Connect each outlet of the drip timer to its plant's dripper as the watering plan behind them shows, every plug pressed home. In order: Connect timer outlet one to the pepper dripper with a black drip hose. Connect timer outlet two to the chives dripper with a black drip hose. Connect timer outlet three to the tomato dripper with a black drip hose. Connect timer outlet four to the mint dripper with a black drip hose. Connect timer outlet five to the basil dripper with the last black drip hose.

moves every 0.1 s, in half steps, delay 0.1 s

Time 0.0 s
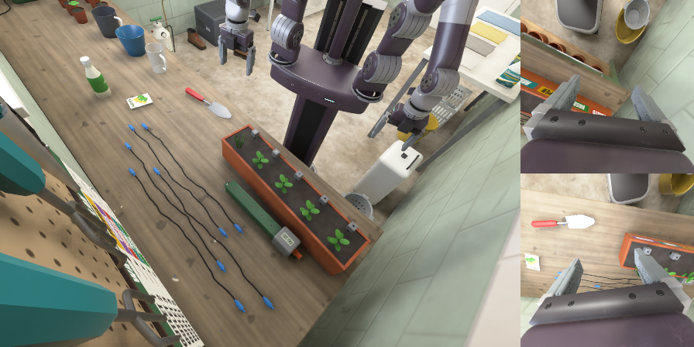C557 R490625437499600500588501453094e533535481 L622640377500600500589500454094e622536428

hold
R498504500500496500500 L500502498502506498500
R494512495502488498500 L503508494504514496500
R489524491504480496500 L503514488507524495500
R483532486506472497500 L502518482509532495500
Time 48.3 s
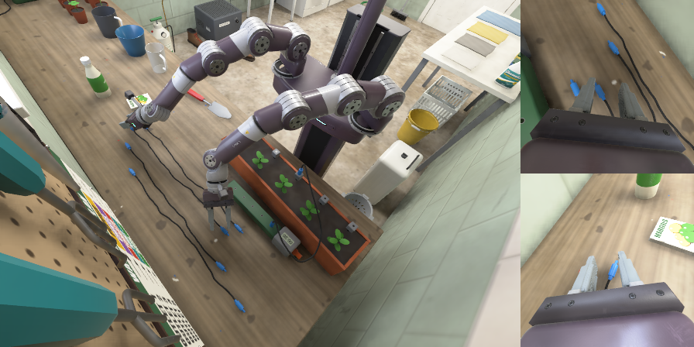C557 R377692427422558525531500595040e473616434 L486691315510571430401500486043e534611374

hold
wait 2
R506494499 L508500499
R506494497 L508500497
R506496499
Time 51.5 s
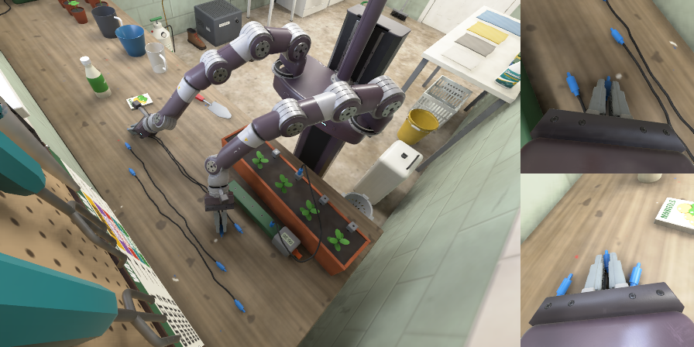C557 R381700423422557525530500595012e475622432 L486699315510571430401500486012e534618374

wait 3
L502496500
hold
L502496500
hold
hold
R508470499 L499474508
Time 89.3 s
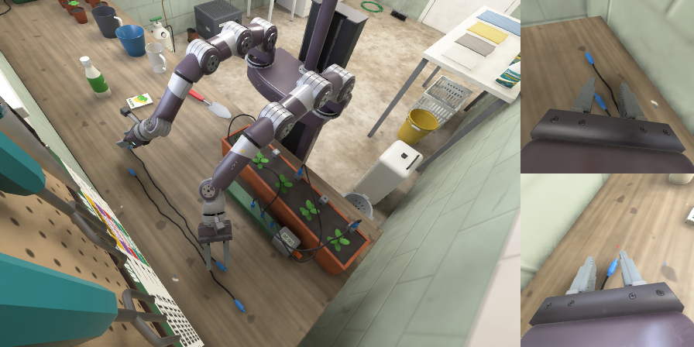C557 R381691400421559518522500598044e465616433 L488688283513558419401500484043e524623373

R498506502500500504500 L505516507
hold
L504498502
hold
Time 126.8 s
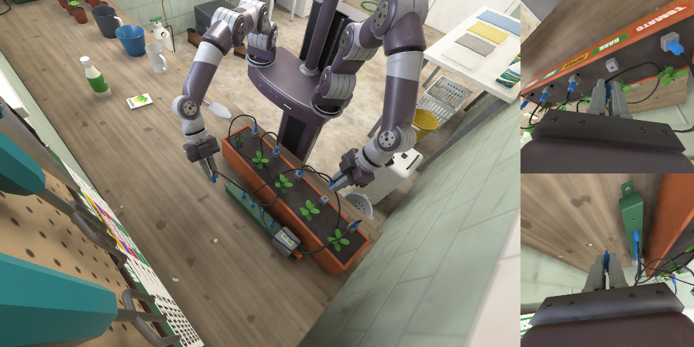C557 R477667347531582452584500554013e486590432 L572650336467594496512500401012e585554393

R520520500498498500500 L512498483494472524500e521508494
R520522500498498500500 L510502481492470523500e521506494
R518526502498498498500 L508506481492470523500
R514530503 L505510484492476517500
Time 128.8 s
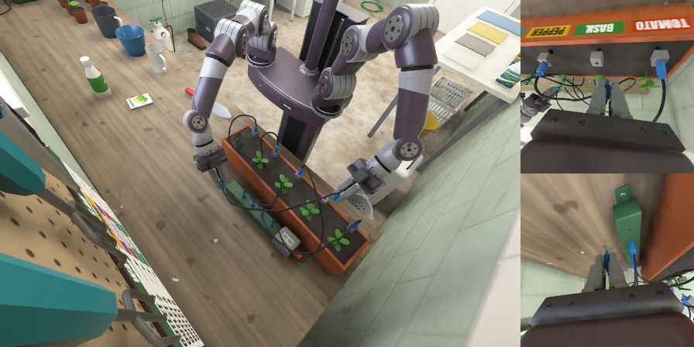C557 R483678346533581451583500556013e487595430 L574653329448582475543500410012e591557390

hold
hold
hold
hold
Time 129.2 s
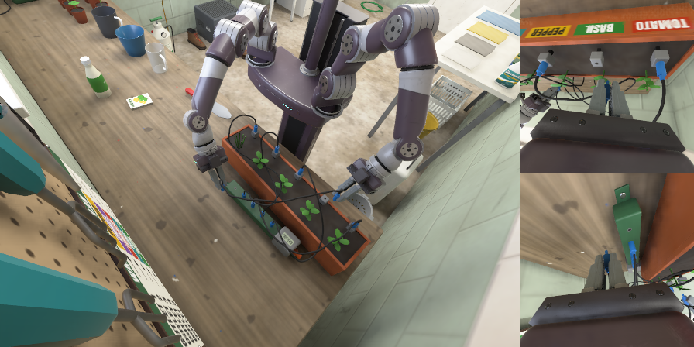C557 R483678346533581451583500556013e487595430 L574653329448582475543500410012e591557390

hold
hold
hold
R517506516 L495506514
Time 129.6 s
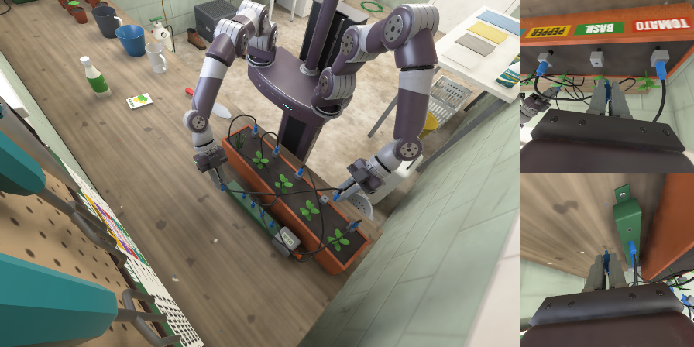C557 R483678346533581451583500556013e487595430 L574653329448582475543500410012e591557390

R534516527 L488516525
R543518534 L485520531
R541518534 L487518527
R530520525 L492518519
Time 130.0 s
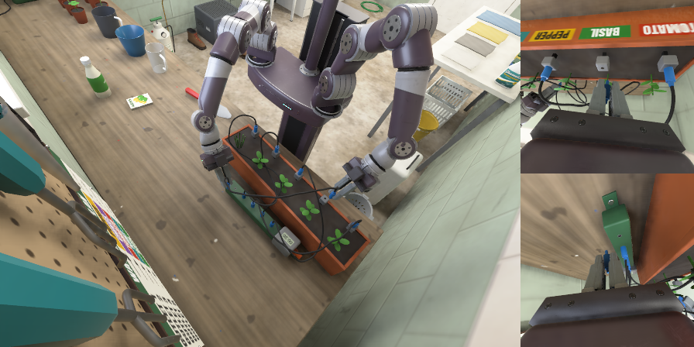C557 R490681351533580451583500556013e491592432 L572657333448582475543500410012e590558392

R519522516 L495518512
R509516509 L497512506
R504506504 L500504504
R502498504
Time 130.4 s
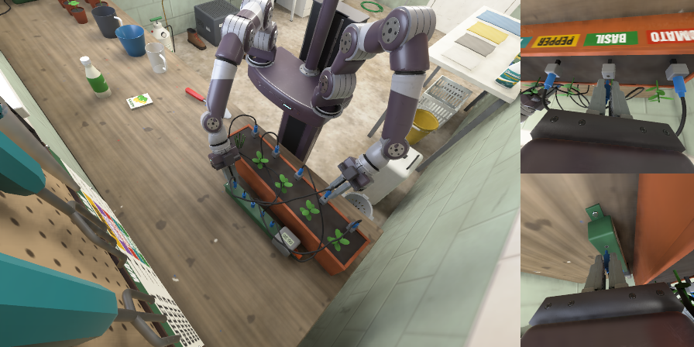C557 R494685354533581451583500556013e492593432 L571660335448582475543500410012e590559391

hold
hold
hold
hold
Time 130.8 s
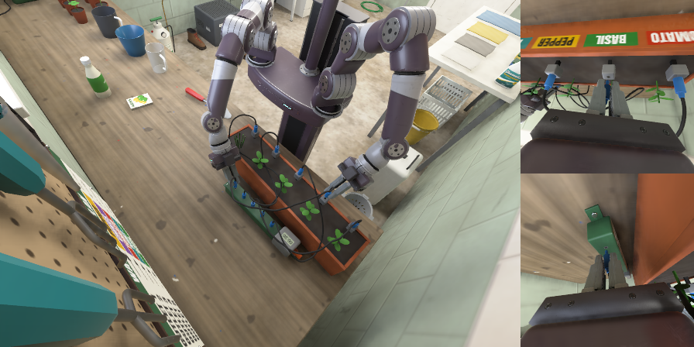C557 R494685354533581451583500556013e492593432 L571660335448582475543500410012e590559391

hold
hold
hold
hold
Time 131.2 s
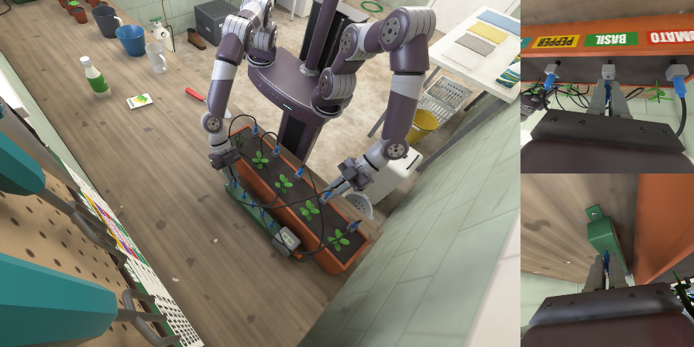C557 R494685354533581451583500556013e492593432 L571660335448582475543500410012e590559391

hold
R502502502 L500502504
R502504502 L500504504
R502504502 L502506502
R502504502 L502506502
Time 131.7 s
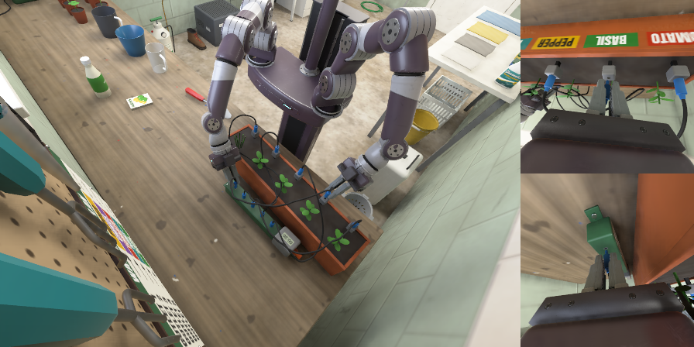C557 R494686354533581451583500556013e492594432 L571661335448582476543500410012e591559390

R502508502 L500508502
R500508502 L500508502
R500508502 L500506504
hold
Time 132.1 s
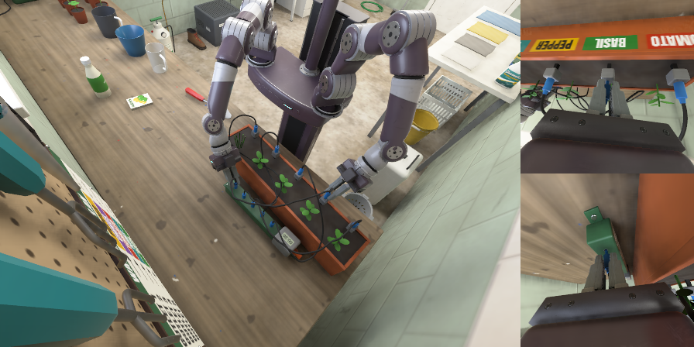C557 R494687354534580450583500556013e492595431 L571662335448582475543500410012e591560389

hold
L498502502
hold
hold
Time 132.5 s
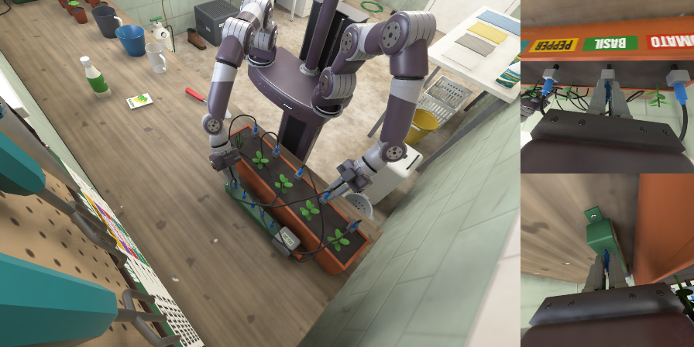C557 R494687354534580451583500556013e492595431 L571663335448582475543500410012e591560389

R500500502
R500494502
R500492504
R497492508
R497498508
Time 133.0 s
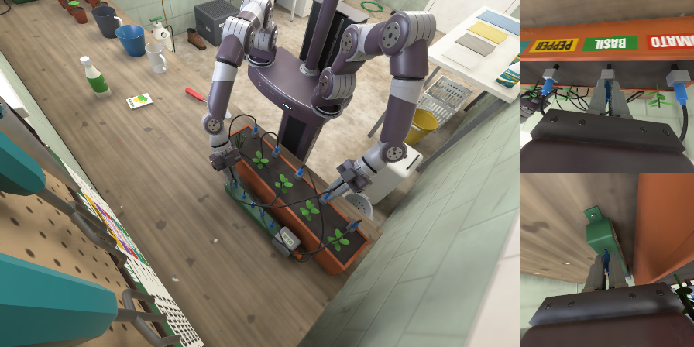C557 R494686354533581451583500556013e492594432 L571663335448582475543500410012e591560389

R498504504
R500508502
R500506500
R500504502
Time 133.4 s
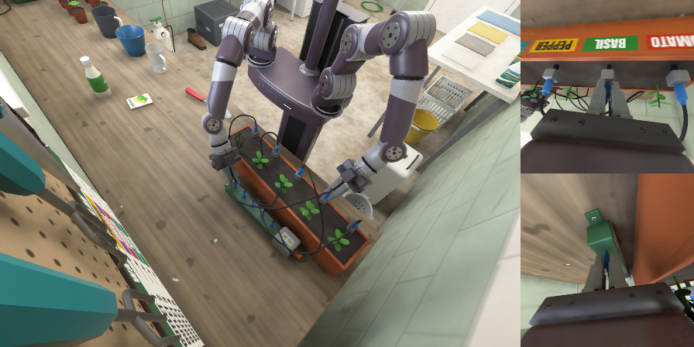C557 R494687355533580451583500556013e492594432 L571663335448582475543500410012e591560389

hold
hold
R502510502 L500508502
R502518502 L500514504
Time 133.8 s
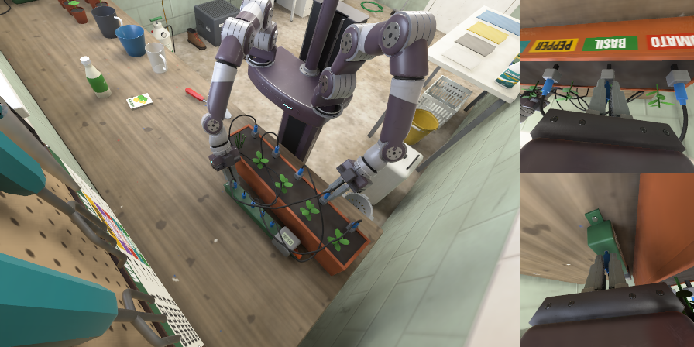C557 R494688355533580451583500556013e492595432 L571663335448582475543500410012e591561389

R502524502 L500516502
R502526502 L498518502
R502526500
hold
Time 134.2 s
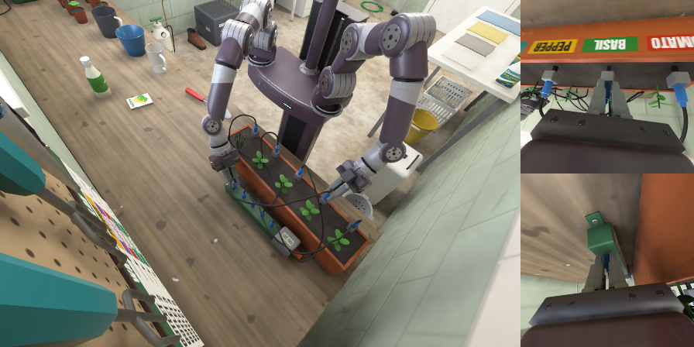C557 R494690355533580450583501556013e492597431 L571664335447581474543499410012e592562388

hold
hold
hold
R500510504 L500508502
R500504504 L500502502
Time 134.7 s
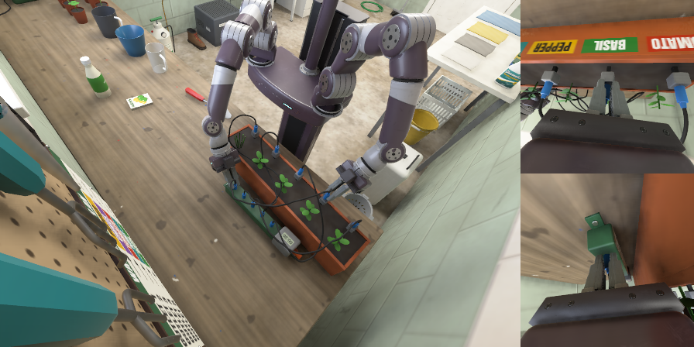C557 R494690354534580450583501556013e492597431 L571664335448581474543499410012e591562388

R500500504 L500500502
R500496504
hold
hold
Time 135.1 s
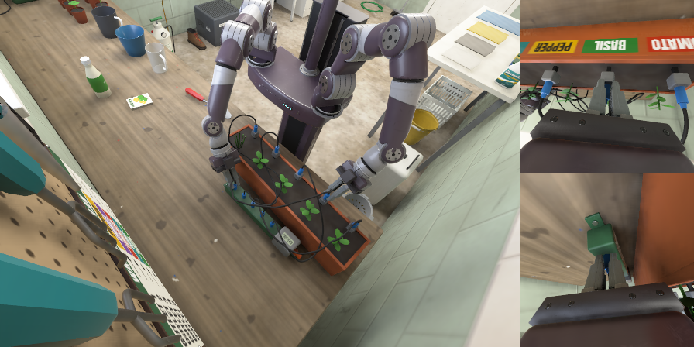C557 R494690354533581451583500556013e492596431 L571664335448582475543500410012e591561388

hold
R500498504500500500521 L500498502500500500521
R500498502
hold
L500498504
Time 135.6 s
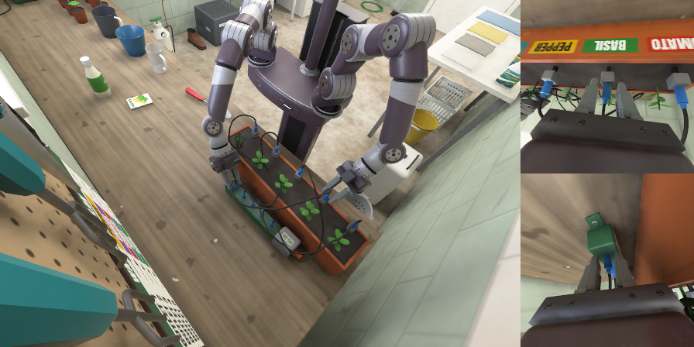C557 R494690354533581451583500556034e492596431 L571664335448582476543500410033e591561388

hold
hold
hold
hold
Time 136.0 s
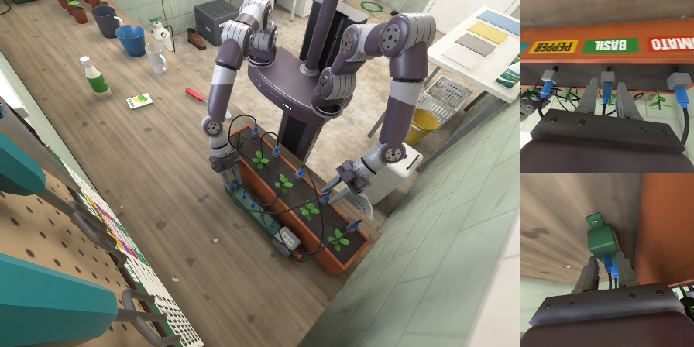C557 R494690354533581451583500556034e492596431 L571664335448582476543500410033e591561388

L502492502500500500490
L500486502500500500467
hold
L500492504
hold
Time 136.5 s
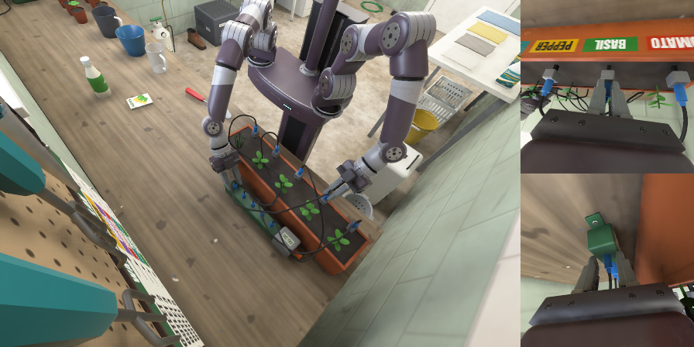C557 R494690354533581451583500556034e492596431 L571663335448582476543501410013e591560389

hold
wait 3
L500498502
L500504502
L498510502
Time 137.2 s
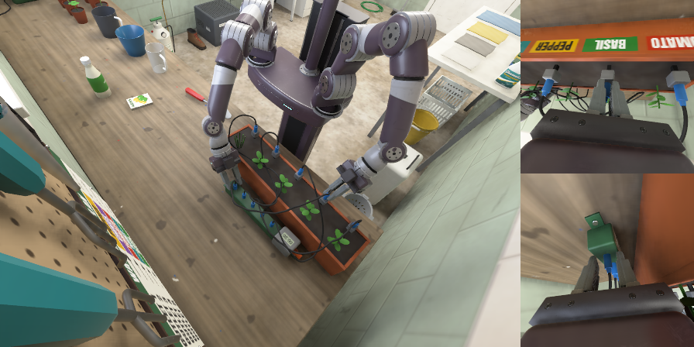C557 R494690354533581451583500556034e492596431 L571663335448582476543500410012e591561389

L498516502
L498516502
hold
hold
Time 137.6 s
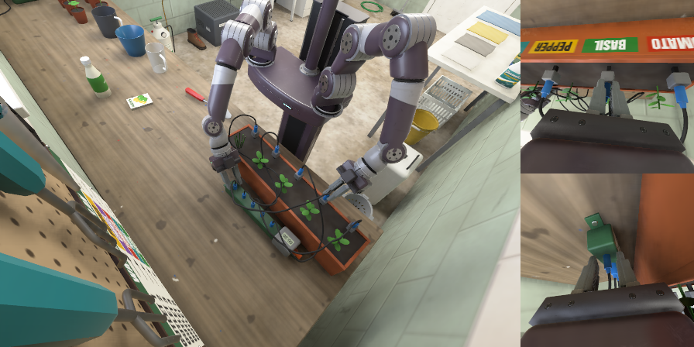C557 R494690355533581451583500556034e492596431 L571664335447581475543500410012e592561388

L498506502
L500502502
L500500502500500498500
L500496502
hold
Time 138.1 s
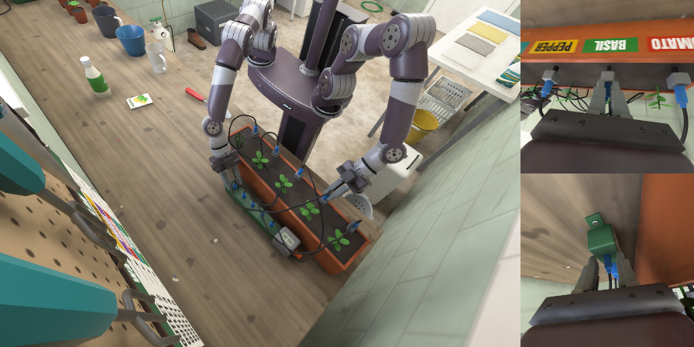C557 R494690354533581451583500556034e492596431 L571664335448582476543501410012e591561388

hold
hold
L500496502498500500521
hold
hold
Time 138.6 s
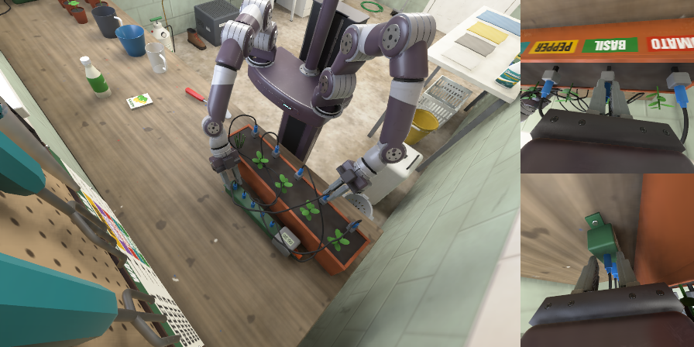C557 R494690354533581451583500556034e492596431 L571664335448582476543500410027e591561389

hold
hold
hold
R495488514 L511490509
R486478523500500500504 L523480514500500498504
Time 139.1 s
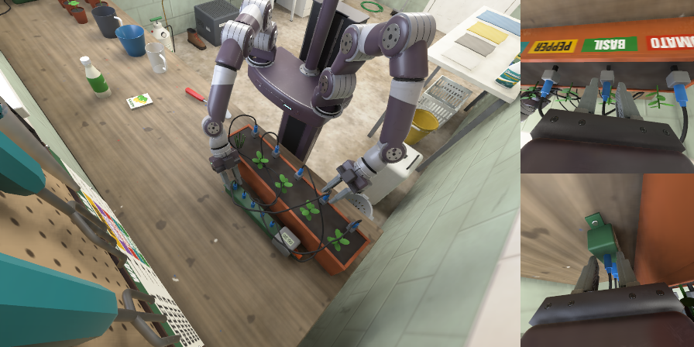C557 R494690354533581451583500556034e492595432 L572663335448582475543500410033e591560389

R479468534 L536470521503500494500
R474462542500500500506 L544464526505500490506
R469458547 L550458527507500487500
R467456549500500500508 L554458527510500481508
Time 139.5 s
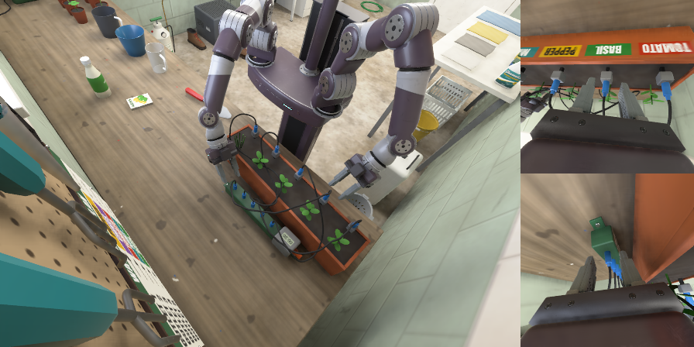C557 R489683362533580451583500556043e490588438 L580657339452585477543500410043e592555396

R467454549 L560456530512500477500
R467454549500500500505 L560456530512500475505
R472460544 L552462527512500477500
R479468536 L540470522510500481500
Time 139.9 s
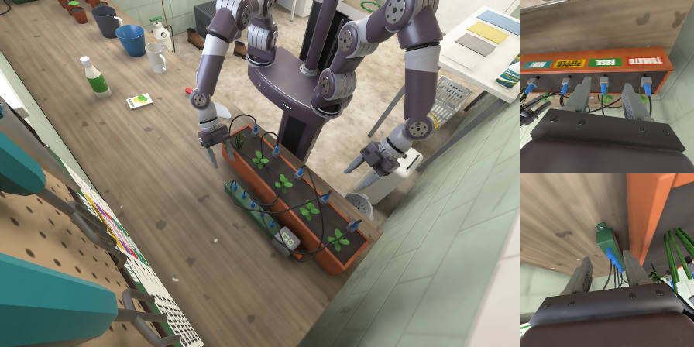C557 R482673372533580450583500556056e488579446 L592648344466593483543500410056e591550403

R488482521 L523482512505500488500
hold
hold
L500500502
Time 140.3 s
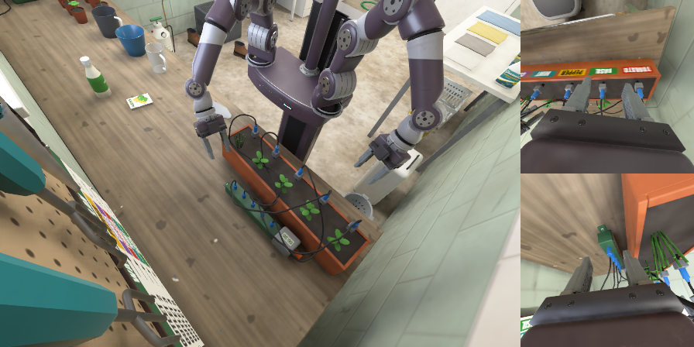C557 R480671375533580451583500556056e487577448 L596645346472595486543500410056e590550405

hold
hold
R475490528504500502500
R453482550509500507500
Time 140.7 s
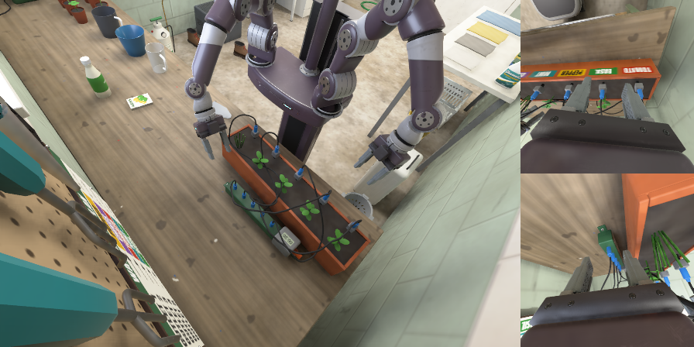C557 R478670377533581452583500556056e487577449 L596645346472595487543500410056e590550405

R442480561511500507500
R444482563511500507500
R442482563511498509500
R446484557511498507500
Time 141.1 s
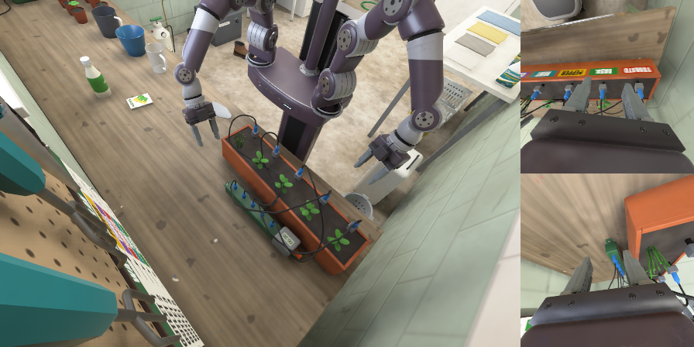C557 R466666389528586458583501556056e483572455 L596645346472595487543500410056e590550405

R466488537510500505500
hold
hold
hold
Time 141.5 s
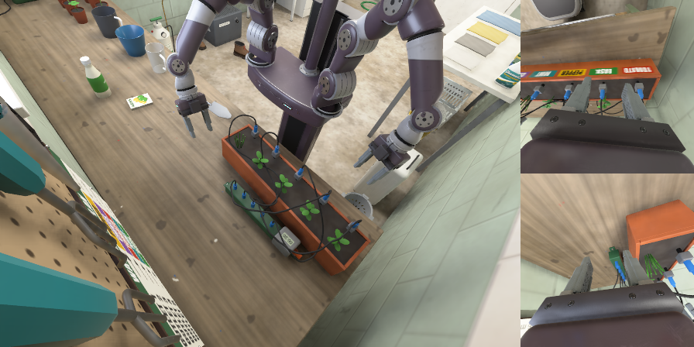C557 R462665393526588461583500556056e482570457 L596645346472595487543500410056e590550405

hold
hold
hold
hold
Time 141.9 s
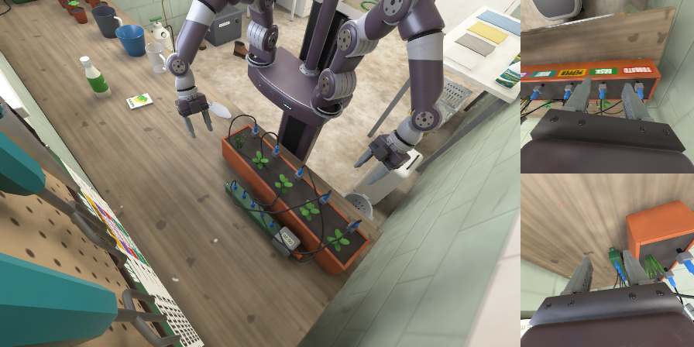C557 R462665393526589462583500556056e482570457 L596645346472595487543500410056e590550405

hold
hold
hold
hold
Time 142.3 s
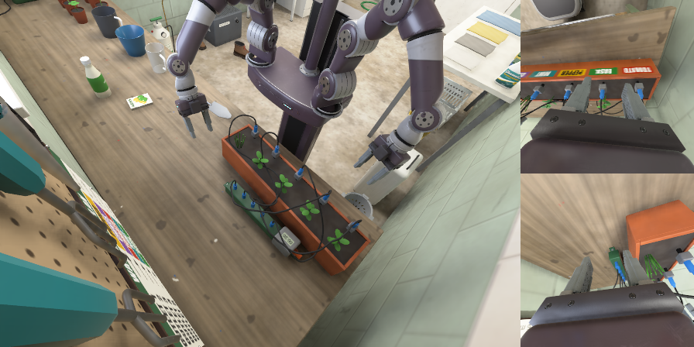C557 R462665393526589462583500556056e482570457 L596645346472595487543500410056e590550405

done
